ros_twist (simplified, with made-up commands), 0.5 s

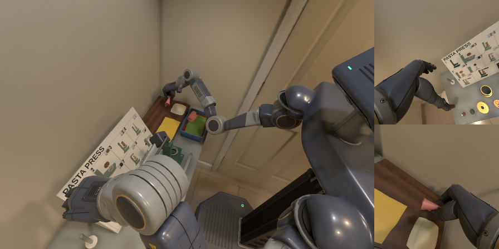R 632 -421 881, 1 0 -100, 100 -7 1, 0, tips 15 36 125, 17 51 125, 7 44 64, -10 41 57, -21 41 52. L 537 293 1186, 0 0 -100, -100 0 0, 96, tips 15 12 123, 21 -106 124, 4 -106 125, -13 -107 122, -28 -104 102. Base. Camera 387 378 1603, 8 -66 -74, -96 -26 12

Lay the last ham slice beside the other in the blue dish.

right_twist: {linear: {x: -0.192, y: 0.112, z: 0.001}, angular: {x: 0.00, y: 0.00, z: 0.00}}
right_gripper: {position: 0.000}
right_thumb: {thumb_x: 0.000, thumb_y: 0.000, thumb_z: 0.000}
right_index: {index_x: 0.000, index_y: 0.000, index_z: 0.000}
right_middle: {middle_x: 0.000, middle_y: 0.000, middle_z: 0.000}
right_ring: {ring_x: -0.001, ring_y: 0.002, ring_z: -0.001}
right_little: {little_x: -0.001, little_y: 0.002, little_z: -0.002}
left_twist: {linear: {x: 0.000, y: 0.001, z: 0.000}, angular: {x: 0.00, y: 0.00, z: 0.00}}
left_gripper: {position: 0.096}
left_thumb: {thumb_x: 0.000, thumb_y: 0.000, thumb_z: 0.000}
left_index: {index_x: 0.000, index_y: 0.000, index_z: 0.000}
left_middle: {middle_x: 0.000, middle_y: 0.000, middle_z: 0.000}
left_ring: {ring_x: 0.000, ring_y: 0.000, ring_z: 0.000}
left_little: {little_x: 0.000, little_y: 0.000, little_z: 0.000}
cmd_vel: {linear: {x: 0.000, y: 0.000}, angular: {z: 0.000}}
